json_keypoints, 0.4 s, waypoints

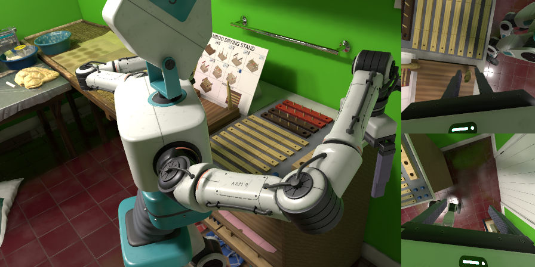R 439 -300 318, 0 0 -100, 0 -100 0, 128. L 188 431 116, 17 -19 -97, -75 -66 0, 40. Base. Camera 1 -882 923, 13 82 -56, 96 -24 -13
{"right": {"points": [439.0, -300.6, 438.0, 439.0, -226.5, 318.1, 438.8, -374.5, 318.0]}, "left": {"points": [167.5, 453.6, 232.0, 165.6, 411.0, 115.8, 210.8, 450.8, 116.1]}, "base": [0.0, 0.0, 0.000]}

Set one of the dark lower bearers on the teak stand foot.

{"right": {"points": [439.1, -300.6, 437.8, 439.1, -226.5, 317.9, 439.0, -374.5, 317.8]}, "left": {"points": [167.8, 454.0, 235.7, 165.7, 410.8, 119.8, 210.8, 450.3, 119.8]}, "base": [-0.4, 0.0, 0.000]}
